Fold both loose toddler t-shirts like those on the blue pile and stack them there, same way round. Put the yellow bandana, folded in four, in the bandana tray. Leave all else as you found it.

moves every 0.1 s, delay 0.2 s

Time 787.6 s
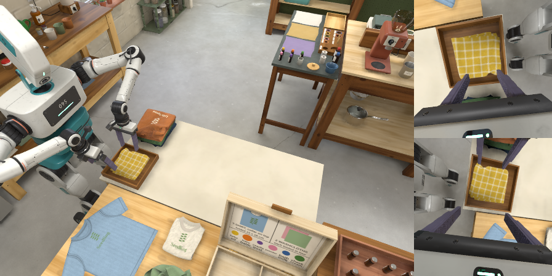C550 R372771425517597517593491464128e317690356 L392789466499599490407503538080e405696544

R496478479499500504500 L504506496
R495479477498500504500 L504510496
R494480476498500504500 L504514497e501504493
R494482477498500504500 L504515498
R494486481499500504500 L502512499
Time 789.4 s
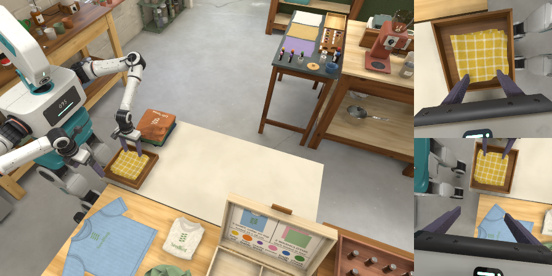C550 R368753406505599513593500463128e304688352 L396798463498600493407500537080e406700536

L500504500
L500506500
L500507500
L500507500
L500507500
L500508500
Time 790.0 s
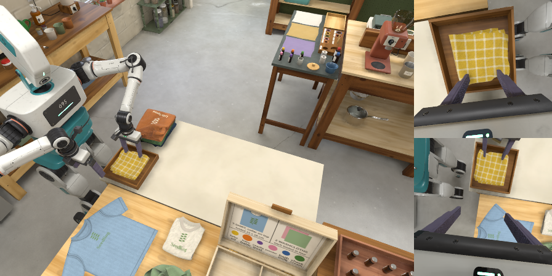C550 R368753406505599513593500463128e304688352 L396800463498600493407500537080e406701536

L500508500
L500507500
L500507500
L500506500
L500504500
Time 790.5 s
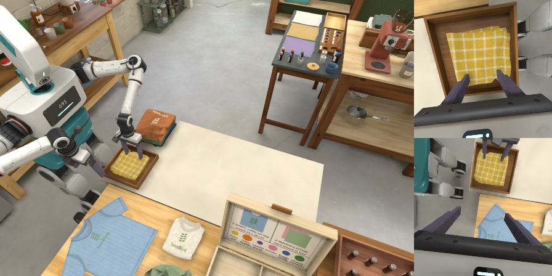C550 R368753406505599513593500463128e304688352 L396804463498600493407500537080e407703535

L500502500
hold
hold
hold
L500497500
L500493500
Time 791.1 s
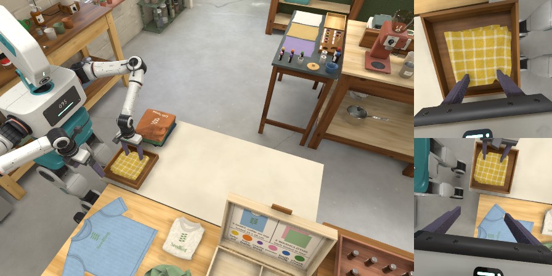C550 R368753406505599513593500463128e304688352 L396806463498600493407500537080e407705534

L500489500
L500487500
L500485500
L500485500
L500485500
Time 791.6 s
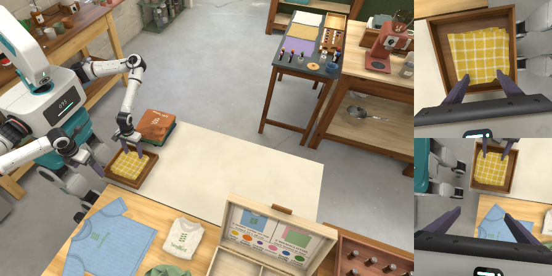C550 R368753406505599513593500463128e304688352 L396801463498600493407500537080e407702535

L500485500
L500488500
L500492500
L500496500
hold
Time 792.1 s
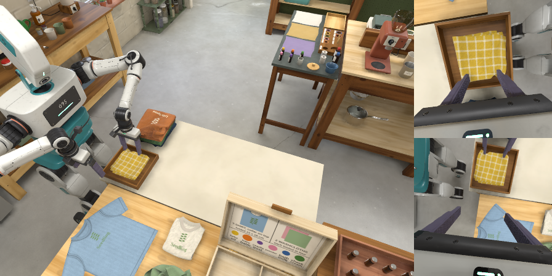C550 R368753406505599513593500463128e304688352 L396794463498600493407501537080e406699537

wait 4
L501501500
hold
hold
hold
L500492502500500500540
L500484505500500500540e497489508
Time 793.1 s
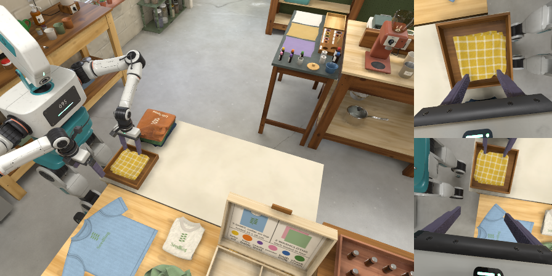C550 R368753406505599513593500463128e304688352 L396793463498600493407500537080e406698537

Re500496501 L500475508499500500540e495485514
L500469510499500501540e494484518
L501466511499500501540
R500501500 L501466511499500501525
L500466511499501501500
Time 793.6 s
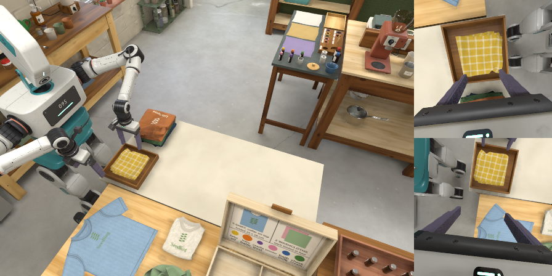C550 R368753406505599513593500463128e304688352 L396783466497600492407501537103e404692543

L500466511499500501500
L501466511499500501500
L501467511499500501500
L501467511499500501500
L501467510499500501500e491490514
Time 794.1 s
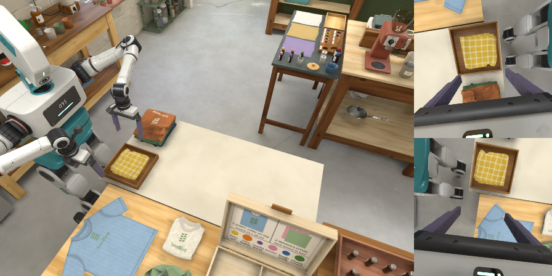C550 R368753406505599513593500463128e304688352 L396764472496599489407500537128e400687554

L501473508e492490510
L500481506500500500500
L500491503500500500500
hold
hold
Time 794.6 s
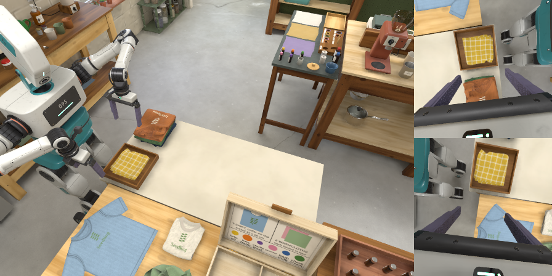C550 R368753406505599513593500463128e304688352 L397749477495599487407500537128e395682561

hold
hold
L500500500
hold
hold
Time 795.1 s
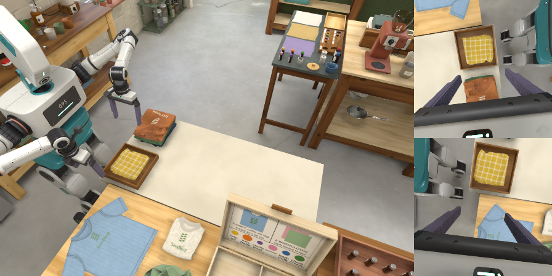C550 R368753406505599513593500463128e304688352 L397748478495599487407500537128e395682561

hold
hold
hold
hold
hold
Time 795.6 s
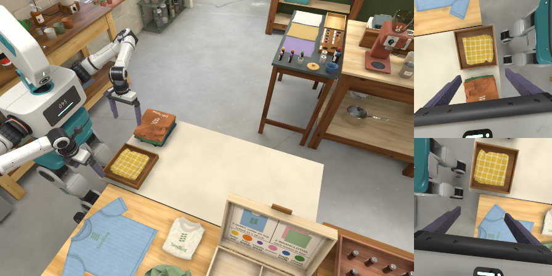C550 R368753406505599513593500463128e304688352 L397748478495599487407500537128e395682561

done
